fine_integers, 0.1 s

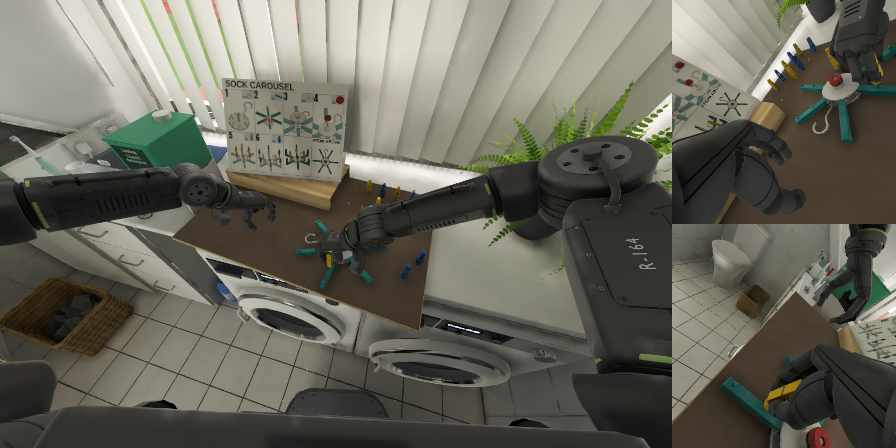R 443 33 69, 0 1 -100, 37 93 1, 6, tips 13 29 104, 20 48 105, 5 48 105, -9 36 47, -19 35 42. L 525 221 124, 0 0 -100, -71 70 0, 36, tips 12 -15 104, 20 -63 105, 6 -64 105, -8 -34 55, -18 -33 50. Base. Head 2 49. Camera 132 4 584, 65 2 -76, 4 -100 0
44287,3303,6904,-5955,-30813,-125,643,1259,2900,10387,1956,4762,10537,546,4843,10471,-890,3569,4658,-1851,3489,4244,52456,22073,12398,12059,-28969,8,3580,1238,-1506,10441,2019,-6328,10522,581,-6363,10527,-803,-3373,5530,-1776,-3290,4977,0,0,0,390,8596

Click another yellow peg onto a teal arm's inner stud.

44318,3238,6650,-6394,-30510,-531,0,1559,5051,9487,1749,3566,10038,448,3899,10022,-891,3667,4756,-1813,3490,4236,52465,22067,12388,12059,-28972,-2,3525,1251,-1518,10442,2018,-6332,10520,580,-6330,10523,-803,-3371,5503,-1746,-3327,4889,7,19,2,387,8595
